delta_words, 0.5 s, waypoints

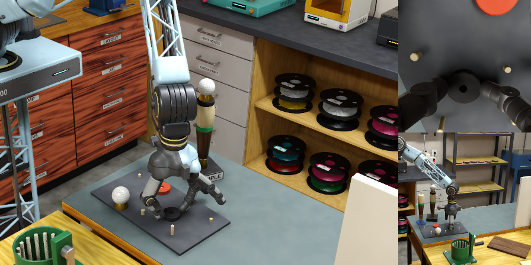R -27 848 1138, 0 100 0, 87 0 49, 37, tips 0 -32 176, 30 111 168, 0 28 177, -30 117 163. Base. Camera 1760, 2 49 87, 100 -4 0

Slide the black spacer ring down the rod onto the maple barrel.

R left 15 up 86 away 9 tipaway 0 close 21t500509498i500498501m500488497r500485510 B499500500
